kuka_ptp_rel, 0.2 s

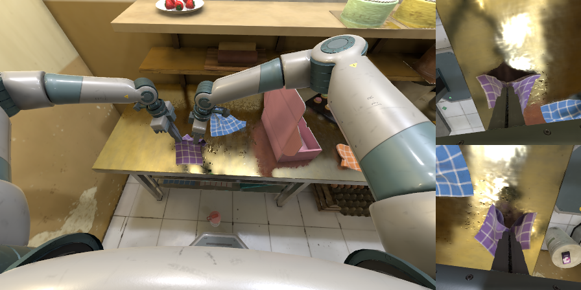R joints 93 5 -114 92 92 -52 -2, 558 126 92, 1 24 -97, -100 3 0, 3. L joints 89 47 -109 108 -90 59 148, 566 206 92, 0 -24 -97, 100 -2 0, 2. Torso joints 777. Base. Head 3 54. Camera 130 6 671, 58 3 -82, 5 -100 0

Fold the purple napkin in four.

R: PTP_REL {A1 1.41, A2 -0.18, A3 0.72, A4 2.19, A5 0.04, A6 -0.66, A7 2.31}
R: GRIP(0.0)
L: PTP_REL {A1 1.91, A2 1.70, A3 -0.14, A4 2.96, A5 0.50, A6 0.96, A7 1.10}
L: GRIP(0.0)
SET_torso({t1 0.9})
